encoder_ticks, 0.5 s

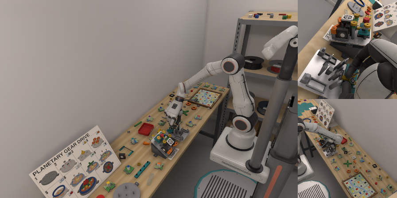R joints 7 15 120 28 67 -140, 494 79 55, 0 0 -100, 9 100 0, 3, tips 24 49 155, 26 82 157, 9 63 91, -14 60 82, -31 58 74. Torso joints 504. Base. Camera -60 1024 1004, 54 -65 -54, -80 -60 -8
2130,2213,3415,2364,2808,450,3,24,49,155,26,82,157,9,63,91,-14,60,82,-31,58,74,504,0,0,2048

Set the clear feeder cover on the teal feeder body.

2131,2185,3403,2334,2844,472,1,24,51,155,26,82,157,9,62,105,-14,59,89,-31,57,80,504,0,0,2048
